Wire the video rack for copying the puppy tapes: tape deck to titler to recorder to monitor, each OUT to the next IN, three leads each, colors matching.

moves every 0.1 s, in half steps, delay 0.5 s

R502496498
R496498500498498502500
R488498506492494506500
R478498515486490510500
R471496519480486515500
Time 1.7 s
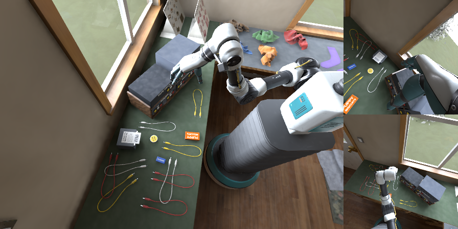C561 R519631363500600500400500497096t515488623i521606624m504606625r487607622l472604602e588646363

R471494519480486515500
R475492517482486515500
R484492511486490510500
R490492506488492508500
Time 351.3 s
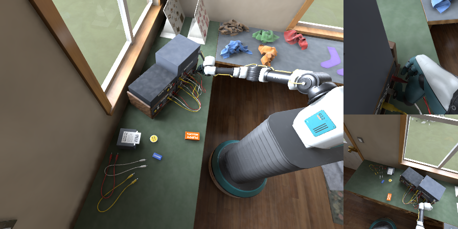C561 R558749491442582500557540572011t518528606i518566608m506543574r490541565l478540559e642688433

R486464454511466481500
R486464454510464483500
R484464453510464485500
R483462451510462487500
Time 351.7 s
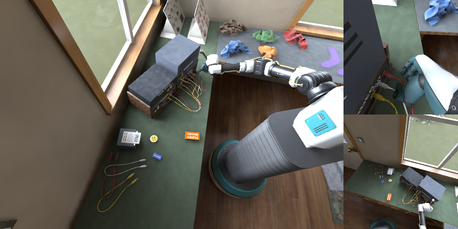C561 R563740484453588499554530579011t518528606i518566608m506543574r490540566l479539560e650680441

R483464449512462490500
R485464449511462491500
R485464449511462491500
R487462450511462491500
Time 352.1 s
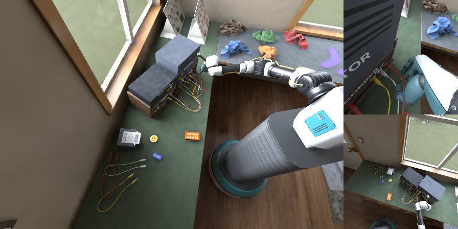C561 R562734476467594497539517591011t518528606i518566608m506543574r490540566l479539560e649681440

R487464448513462492500
R489462446513462494500
R491462446513462494500
R493460449513462492500
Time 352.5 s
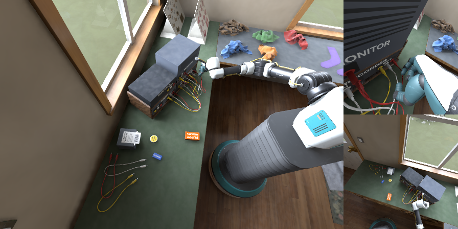C561 R559727467475597496516508598011t518528606i518566608m506543574r490540566l479539560e649682439

R495462449514464490500
R495462449512464490500
R494466453510468489500
R495470461507472491500
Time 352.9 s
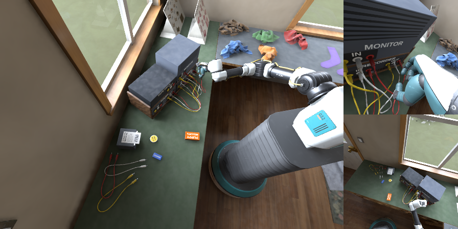C561 R556721457481598499491499600011t518528606i518566608m506543574r490540566l479539560e649683439

R498478471507480493500
R499482480505486497500
hold
hold
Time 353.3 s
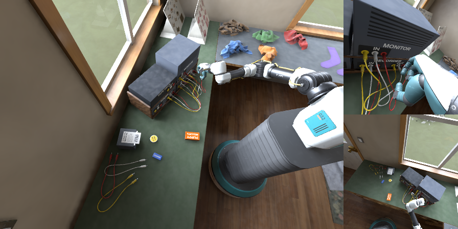C561 R555714448487599504467492594011t518528606i518566608m506543574r490540566l479539560e649684438

hold
hold
hold
R499498496
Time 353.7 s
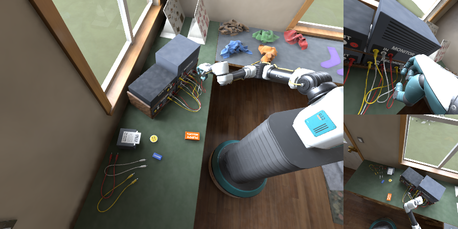C561 R555710442491599507453490588011t518528606i518566608m506543574r490540566l479539560e648685437

hold
hold
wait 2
B503501504
B509504510
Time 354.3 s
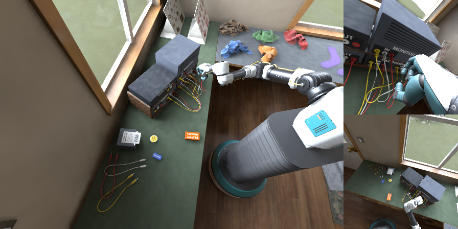C561 R555709442491599506452490587011t518528606i518566608m506543574r490540566l479539560e648685437

B517507518
B524510525
B530512532
B536515538
B541518544
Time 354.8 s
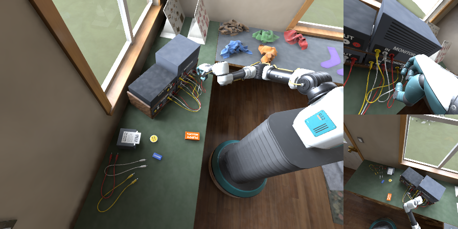C561 R554709441490599506452490587011t518528606i518566608m506543574r490540566l479539560e645686435

B545520549
B547522552
B550523555
B552524557
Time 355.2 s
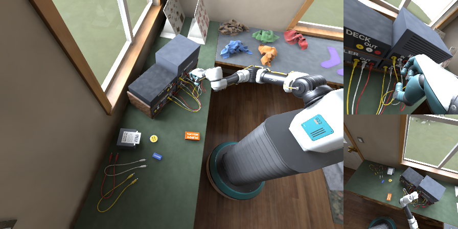C561 R539709427490599505446490584011t518528606i518566608m506543574r490540566l479539560e631687427

B554524558
B554524558
B551523556
B549522555
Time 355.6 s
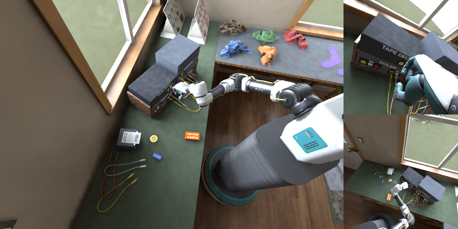C561 R511709395490599504435490576011t518528606i518566608m506543574r490540566l479539560e603686408

B546521551
B542519546
B538517541
B533514535
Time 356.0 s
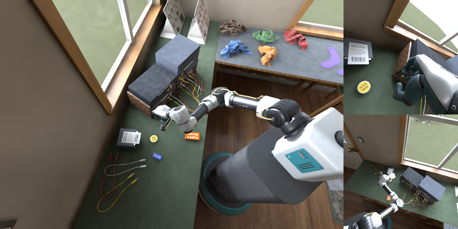C561 R484710351489599503424490564011t518528606i518566608m506543574r490540566l479539560e572686379

B527511529
B520508522
B513505515
hold
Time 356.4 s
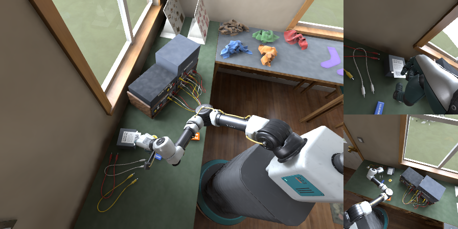C561 R465710308489599501415490552011t518528606i518566608m506543574r490540566l479539560e549686350

hold
hold
hold
hold
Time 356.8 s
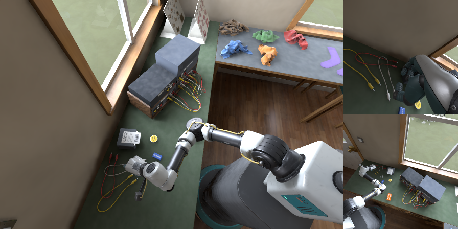C561 R458710281489599500411490544011t518528606i518566608m506543574r490540566l479539560e537686331

hold
hold
hold
hold
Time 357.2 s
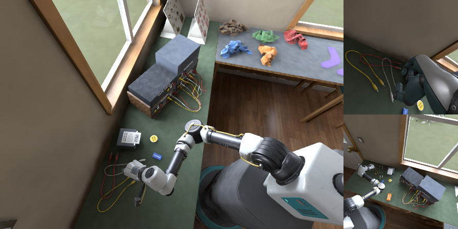C561 R457709279489599500410490543011t518528606i518566608m506543574r490540566l479539560e536685328

hold
R501504499
R501516499e497512506
R503534497e495524509
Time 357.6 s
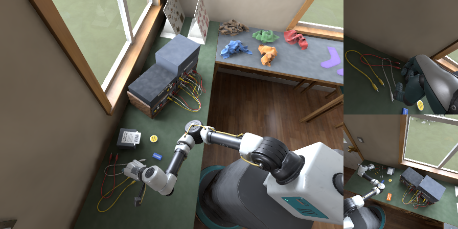C561 R457710279489599500410490543011t518528606i518566608m506543574r490540566l479539560e536686328

R503550497e493534513
R501558499e496540510
R501550499e493532510
R501542499e490524513
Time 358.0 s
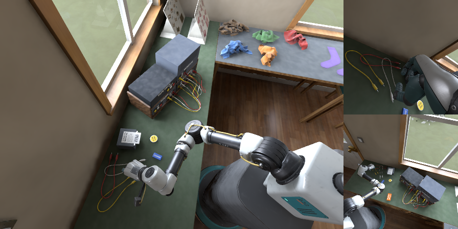C561 R457710279489599500410490543011t518528606i518566608m506543574r490540566l479539560e536686328

R501536499500500500500e488516516
R501540499e488514516
R501540499e485506519
R501542499e484502520
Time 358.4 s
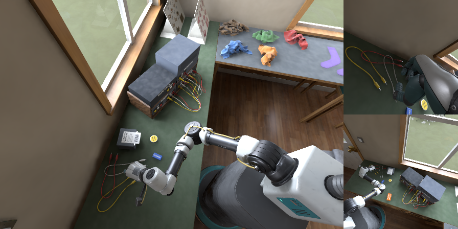C561 R457719279489599500410490543011t518528606i518566608m506543574r490540566l479539560e536693329

R501544499501500499500e486510515
R503550497503500497500e489524506
R503552497503500497500e486520506
R501544499503500497500e475478518
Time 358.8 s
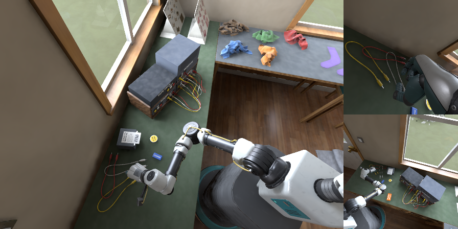C561 R457728279489599500410490544011t518528606i518566608m506543574r490540566l479539560e534697331

R501522499e479468513
hold
hold
hold
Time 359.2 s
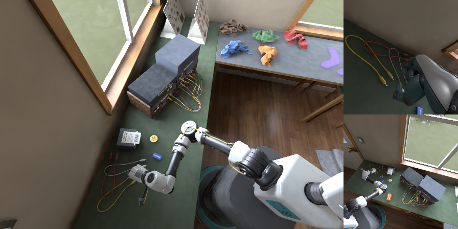C561 R457737279490599501410491543011t518528606i518566608m506543574r490540566l479539560e532700334

hold
hold
E495499
E477493
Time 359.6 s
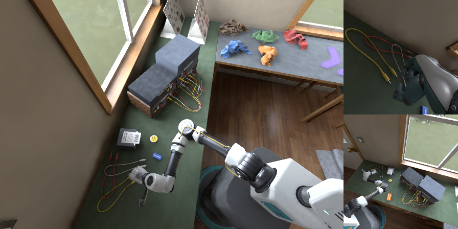C561 R457743278491600502410491543011t518528606i518566608m506543574r490540566l479539560e528697336

E446483
E412472
E381462
E361456
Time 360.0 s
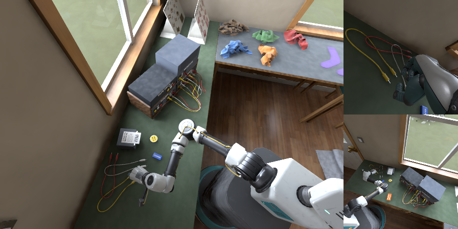C561 R457743279491600502410491543011t518528606i518566608m506543574r490540566l479539560e529697336

E355454
E363457
E386464
E419475
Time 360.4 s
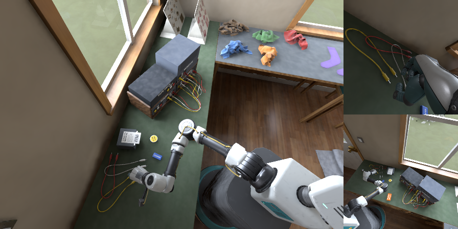C561 R457743279491600502410491543011t518528606i518566608m506543574r490540566l479539560e529698336

hold
hold
hold
hold
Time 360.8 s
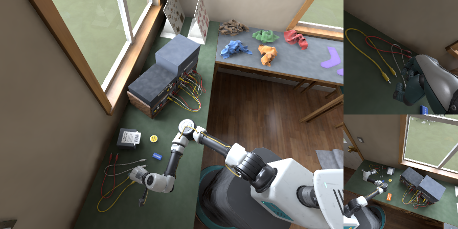C561 R457743279491600502410491543011t518528606i518566608m506543574r490540566l479539560e529698336

hold
hold
hold
R498488486502492501500
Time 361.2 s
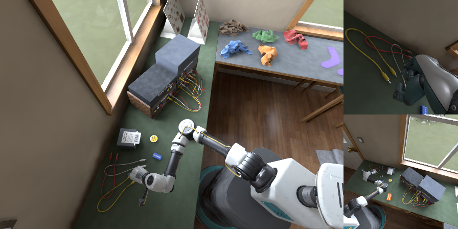C561 R457743279491600502410491543011t518528606i518566608m506543574r490540566l479539560e529698336

R492476471502482501500
R478456452502472501500
R462440444504466501500
R454436438502462499500
R457444435502458499500
R487472425508458500500
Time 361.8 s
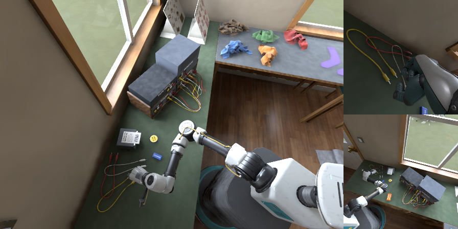C561 R457742277491600503409491541011t518528606i518566608m506543574r490540566l479539560e529700335

R525500410513460503500
R560518400518466503500
R579520403518472503500
R595518409519476501500
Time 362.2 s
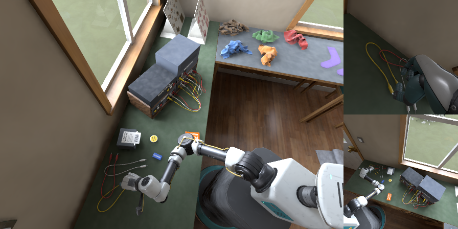C561 R450732267491600502402491519011t518528606i518566608m506543574r490540566l479539560e528715321

R602512418520480499500
R608504426522484496500
R610498432521488492500
R606494442526488489500
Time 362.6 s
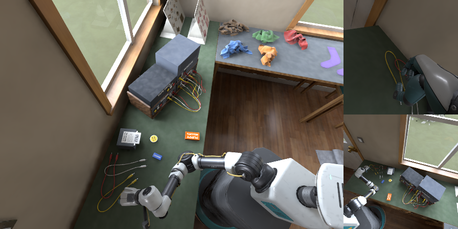C561 R454733250489599508401490494011t518528606i518566608m506543574r490540566l479539560e530728300

R592490450532488489500
R537492467538486494500
R475498486539488498500
R421506514536492502500
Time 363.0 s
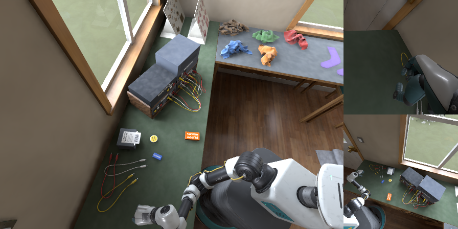C561 R473735235488597519402492480011t518528606i518566608m506543574r490540566l479539560e545741272

R395510531528496505500
R385512549521498507500
R389510556514502506500
R396508566512504505500
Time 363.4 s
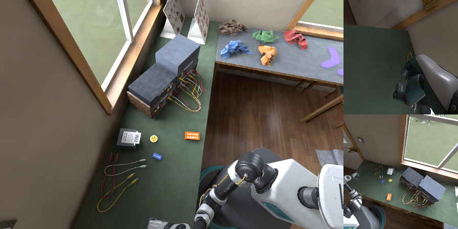C561 R486734227491592539404503471011t518528606i518566608m506543574r490540566l479539560e560742249

R402506573509506504500
R405504582505508505500
R409500590504510505500
R416498596503510503500
